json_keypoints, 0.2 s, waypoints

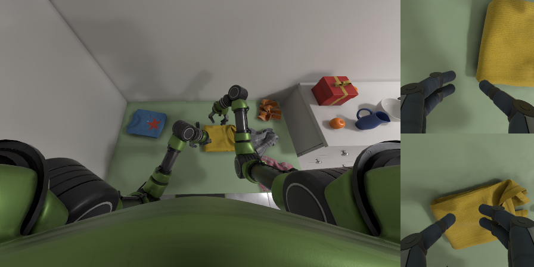R 527 -110 877, -15 2 -99, -12 -99 0, 36, tips 0 -27 146, 12 26 147, -12 26 147. L 376 2 881, 9 1 -100, 8 -100 0, 36, tips 0 27 145, 12 -26 146, -12 -26 146. Base. Head 0 64. Camera 95 0 1603, 43 0 -90, 0 -100 0
{"right": {"points": [545.0, -111.9, 996.0, 530.0, -82.0, 877.4, 523.4, -137.3, 877.4], "thumb": [0.0, -26.9, 145.6], "index": [11.5, 26.1, 147.0], "middle": [-11.5, 25.8, 146.9]}, "left": {"points": [364.5, 0.8, 1000.6, 377.9, -25.8, 881.0, 373.4, 30.1, 881.2], "thumb": [0.0, 27.2, 145.3], "index": [11.5, -25.9, 146.3], "middle": [-11.5, -25.9, 146.5]}, "base": [0.0, 0.0, 0.000], "head": [0.002, 1.121]}

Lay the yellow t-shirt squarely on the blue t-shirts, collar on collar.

{"right": {"points": [532.7, -55.5, 979.3, 517.4, -25.6, 860.7, 516.9, -81.5, 859.9], "thumb": [0.0, -27.3, 145.0], "index": [11.5, 26.4, 147.0], "middle": [-11.5, 25.3, 146.4]}, "left": {"points": [360.4, -27.6, 980.2, 377.5, -55.1, 861.3, 373.9, 1.0, 861.1], "thumb": [0.0, 26.7, 145.2], "index": [11.5, -26.0, 146.3], "middle": [-11.5, -26.0, 146.4]}, "base": [0.0, -0.5, -0.001]}
